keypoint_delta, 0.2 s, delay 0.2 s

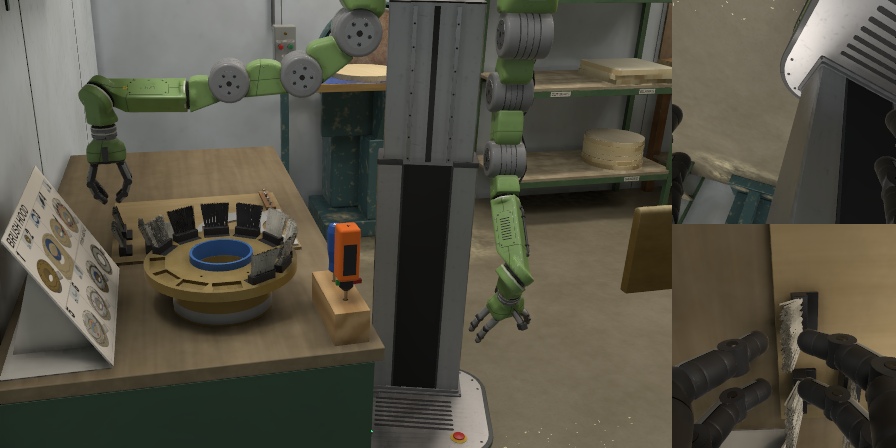R -549 614 1699, 2 100 0, 97 -1 24, 18, tips 18 -17 147, 18 17 147, -18 17 146, -18 -17 147. L 464 982 1731, 5 85 53, -93 23 -28, 126, tips 18 74 147, 18 -74 147, -18 -74 147, -18 74 147. Base. Camera 1577, 1 37 93, 100 -2 0

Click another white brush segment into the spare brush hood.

R497509506490499499498500501t500499500m500500500r500500500 L500500500 B500500500
